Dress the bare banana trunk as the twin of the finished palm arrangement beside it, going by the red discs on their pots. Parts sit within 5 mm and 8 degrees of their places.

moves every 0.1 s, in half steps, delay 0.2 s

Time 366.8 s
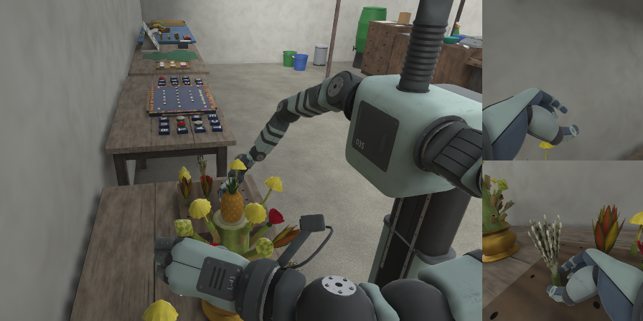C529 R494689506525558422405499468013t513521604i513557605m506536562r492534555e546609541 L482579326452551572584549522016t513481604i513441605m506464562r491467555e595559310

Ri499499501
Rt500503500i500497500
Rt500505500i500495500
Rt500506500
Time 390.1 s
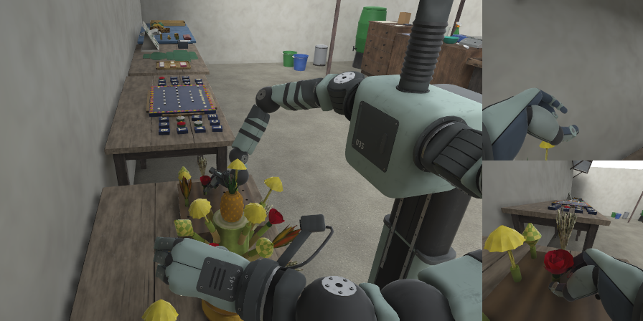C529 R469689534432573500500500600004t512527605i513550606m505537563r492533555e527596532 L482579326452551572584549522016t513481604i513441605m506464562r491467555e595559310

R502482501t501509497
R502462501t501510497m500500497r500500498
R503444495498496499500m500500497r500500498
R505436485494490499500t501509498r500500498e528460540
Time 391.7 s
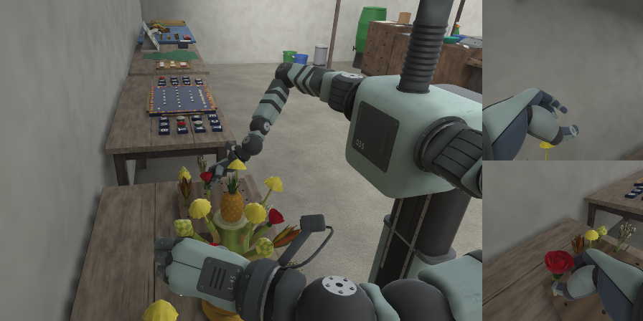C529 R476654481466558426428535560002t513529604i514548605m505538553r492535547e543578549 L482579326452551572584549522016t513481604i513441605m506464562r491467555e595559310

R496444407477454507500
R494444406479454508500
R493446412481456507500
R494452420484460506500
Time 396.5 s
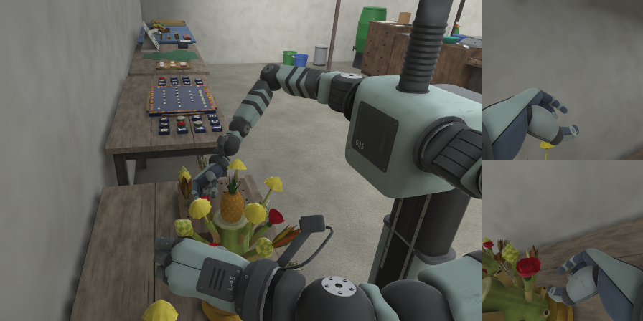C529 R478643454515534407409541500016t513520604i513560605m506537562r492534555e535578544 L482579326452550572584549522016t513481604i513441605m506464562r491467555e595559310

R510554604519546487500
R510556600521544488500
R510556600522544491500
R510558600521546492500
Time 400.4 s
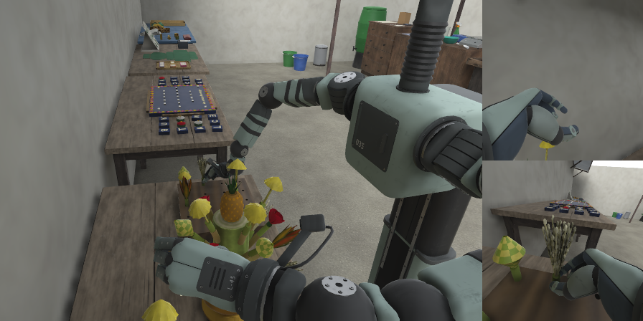C529 R466689550432573499499500600004t512527605i513551606m506537562r492534555e529594536 L482579326452551572584549522016t513481604i513441605m506464562r491467555e595559310

R502496501t501509497i501491497m500500497
R502484501m500500497r500500498
R502466501r500500498
R503448499m500500497r500500498
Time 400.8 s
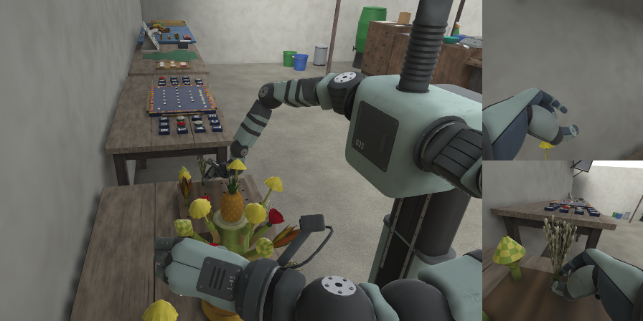C529 R466689550432573499499501600002t513529604i513550605m506537559r492534552e529593536 L482579326452551572584549522016t513481604i513441605m506464562r491467555e595559310

R503438493496496498500
R509442467489486495500m500500497r500500498
R516454434479476492500
R519462409474468490500
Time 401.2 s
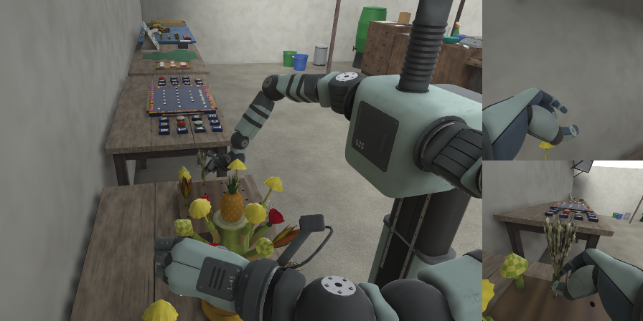C529 R466678549433574496497503600002t513529604i513549605m506537556r492534550e535584544 L482579326452551572584549522016t513481604i513441605m506464562r491467555e595559310

R519468396473466487500m500501498r500501498
R516472392471464486500
R511472388468462487500
R508474391468464489500
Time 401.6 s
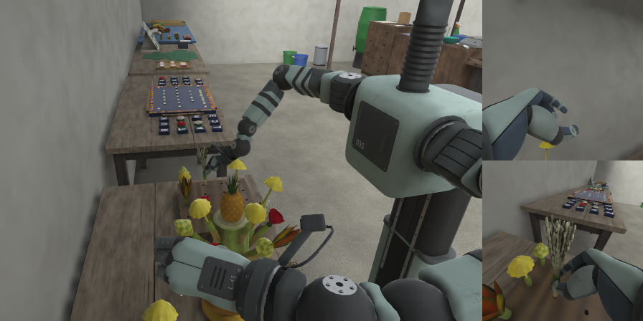C529 R470670527443576467475522594002t513530604i513549605m506538554r492535548e543579549 L482579326452551572584549522016t513481604i513441605m506464562r491467555e595559310

R504474389468462489500r500501499
R501476390469462490500
R499476391471462491500e473500483
R494476386470460493500e465506477
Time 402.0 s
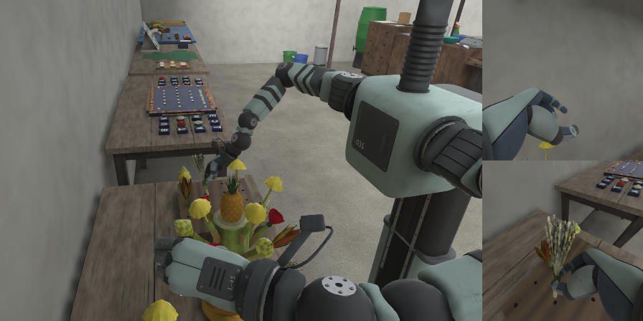C529 R472665502463568437454546576002t513530604i513549605m506538553r492536547e542578548 L482579326452551572584549522016t513481604i513441605m506464562r491467555e595559310

R492478387469460494500
R488476386469460496500
R485476387470462497500
R484478388472462498500
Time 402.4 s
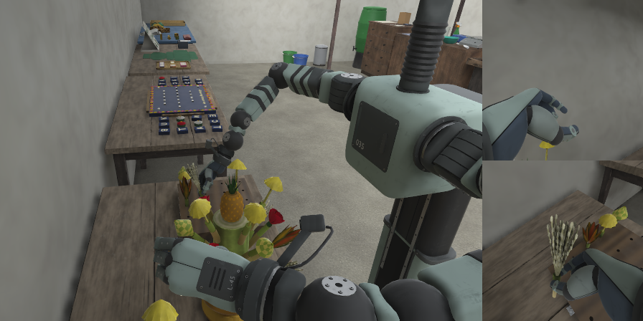C529 R471659477489553416438562547001t513530603i513549605m506538553r492536546e533578543 L482579326452551572584549522016t513481604i513441605m506464562r491467555e595559310

R485480391474462499500
R488484404476468500500
R489484415477472502500
R491486425480474504500
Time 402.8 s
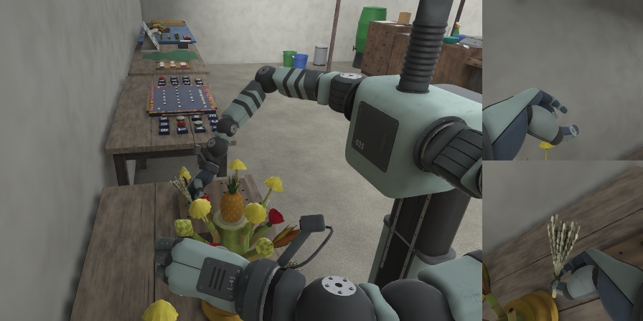C529 R468654452515535407430570515001t513530603i513549605m506538553r492536546e521580531 L482579326452551572584549522016t513481604i513441605m506464562r491467555e595559310

R495492436484478501500
R500498449487482500500
R504500460490486502500
R506502478495494502500
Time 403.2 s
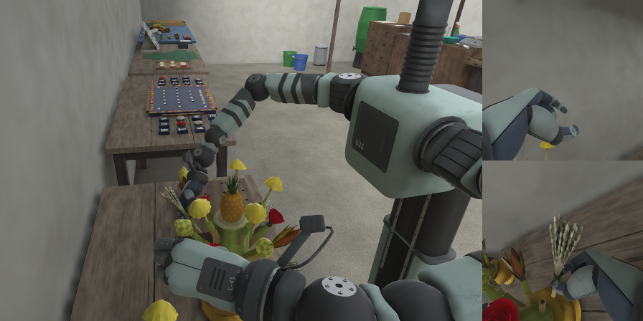C529 R466652437532522408429570492001t513530603i513549605m506538553r492536546e515585520 L482579326452551572584549522016t513481604i513441605m506464562r491467555e595559310

R505500494497498501500
hold
hold
hold
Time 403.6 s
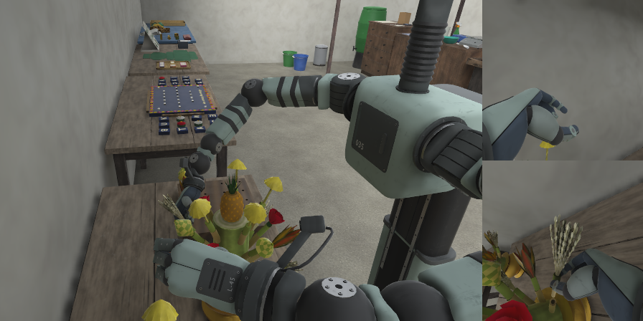C529 R467652432536519409429569486001t513530603i513549605m506538553r492536546e514586518 L482579326452550572584549522016t513481604i513441605m506464562r491467555e595559310

hold
R508504497503500504500
R517510493504500506500
R517510493502500505500
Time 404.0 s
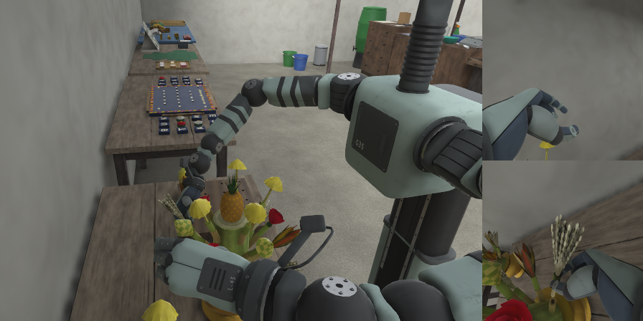C529 R467652432536519409428568486001t513530603i513549605m506538553r492536546e514586518 L482579326452550572584549522016t513481604i513441605m506464562r491467555e595559310

R514510493
R512508494
R511506496
R511504496
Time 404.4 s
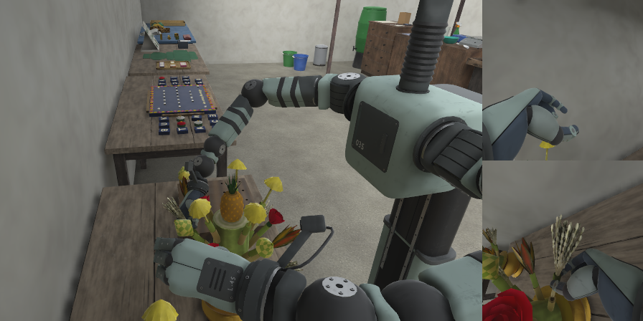C529 R470655430535522409426567487001t513530603i513549605m506538553r492536546e514587518 L482579326452550572584549522016t513481604i513441605m506464562r491467555e595559310

R509504495
R505502498
hold
hold
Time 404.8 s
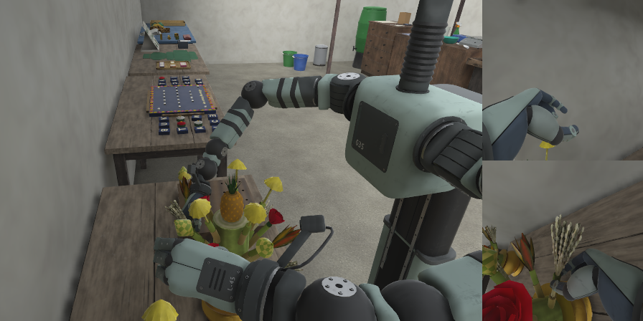C529 R472656429535522409427567487001t513530603i513549605m506538553r492536546e514588518 L482579326452550572584549522016t513481604i513441605m506464562r491467555e595559310

hold
R511506496
R520512490
R524516487
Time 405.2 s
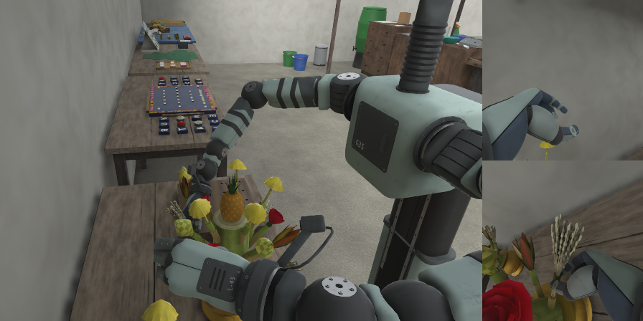C529 R472657429535522409426567487001t513530603i513549605m506538553r492536546e514588518 L482579326452550572584549522016t513481604i513441605m506464562r491467555e595559310

R520514490t501505499i501493498
R516508494t500502500i500498500e503514499
R510504498t500499500i500501500
hold
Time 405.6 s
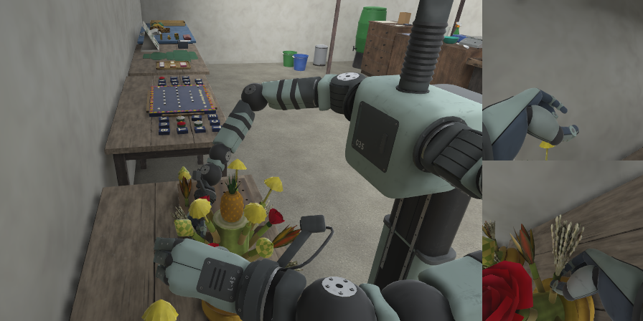C529 R476660426536522409426567487002t513530604i513549605m506538553r492536546e514590517 L482579326452550572584549522016t513481604i513441605m506464562r491467555e595559310

Rt500499500i500501500
Rt500499500i500501500
Rt500497500i500503500
Rt500493500i500508499m500499502r500499503
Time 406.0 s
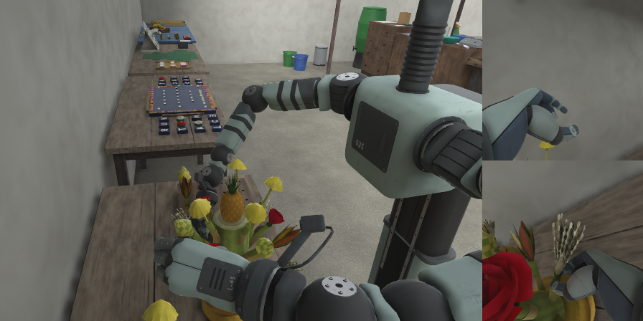C529 R477660426535522409426567487004t513528604i513551605m506538553r492536546e514591518 L482579326452550572584549522016t513481604i513441605m506464562r491467555e595559310

Rt500492501i500508500m500499503r500499504
Rm500498506r500499504
R500498504m500499506r500499505
R493494519t500498500m499500505r500499505
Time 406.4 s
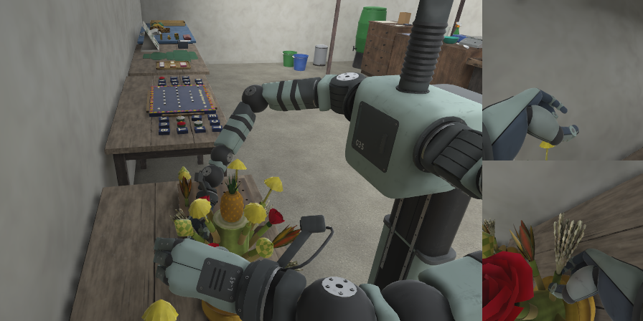C529 R477660426535522409426567487014t513522604i513558605m506537555r492535549e514591518 L482579326452550572584549522016t513481604i513441605m506464562r491467555e595559310

R486490540m499501504
R481488558500502500500
R480490570500508500500m500500502r500500501
R487504587502518501500
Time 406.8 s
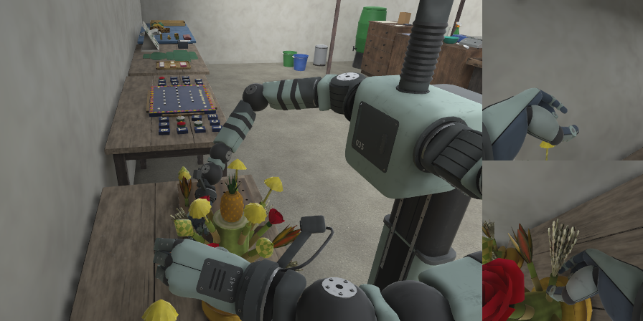C529 R474659432535522409426567487017t513519605i513560605m505537561r492534555e516589521 L482579325452550572584549522016t513481604i513441605m506464562r491467555e595559310

R499520599501530503500
R510532609503536504500
R516538614506536505500
R518538615510534507500
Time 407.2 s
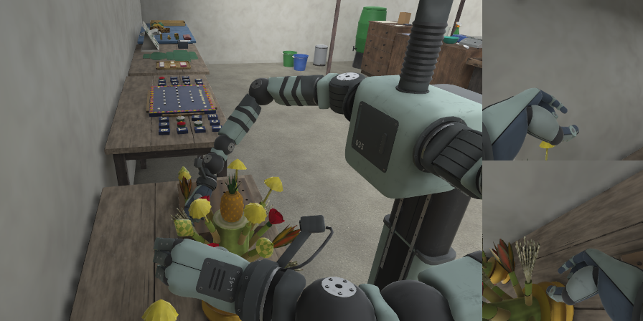C529 R472662451519523405425566500017t513519604i513560605m505536562r492534555e525588533 L482579326452550572584549522016t513481604i513441605m506464562r491467555e595559310

R516534614514534509500
R513532617518532509500
R510528618520530509500
R508524614523528509500
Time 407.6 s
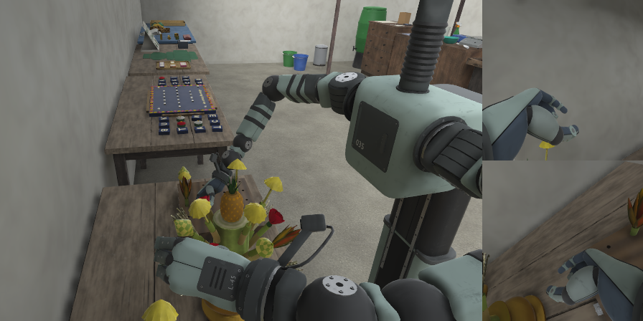C529 R474670476493532405425560526017t513519604i513560605m505536562r492534555e536588543 L482579326452551572584549522016t513481604i513441605m506464562r491467555e595559310

R503522614524528509500
R497520614527528508500
R491518616529526509500
R483512614531526510500
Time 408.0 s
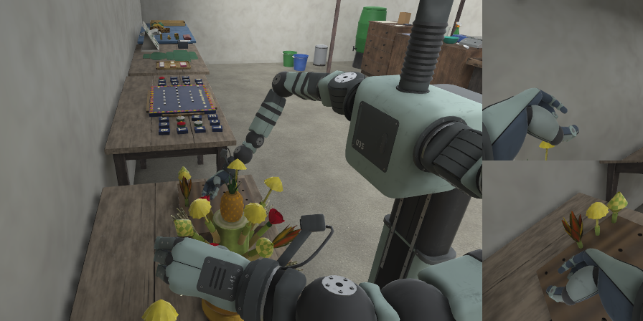C529 R474676502471546416429549551017t513519604i513560605m505536562r492534555e543586548 L482579326452551572584549522016t513481604i513441605m506464562r491467555e595559310

R477510613531528508500
R468508609534528507500e499508497
R460506603536526508500
R453504590535526506500
